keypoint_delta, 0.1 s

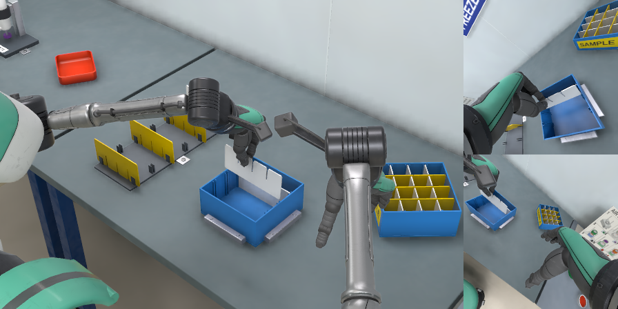R 144 713 747, -18 98 -4, 52 13 84, 96, tips 15 -12 123, 21 106 124, 4 106 125, -13 107 122, -28 104 102. L 12 802 1008, -1 100 9, -57 7 -82, 0, tips 15 -38 124, 17 -50 125, 6 -45 63, -10 -43 56, -22 -42 51. Base. Camera 1739, -1 62 79, 100 2 0

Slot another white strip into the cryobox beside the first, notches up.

R500500500 L500507500497501496502500503t503490497i501504498m500500500r500500500l500500500 B500500500
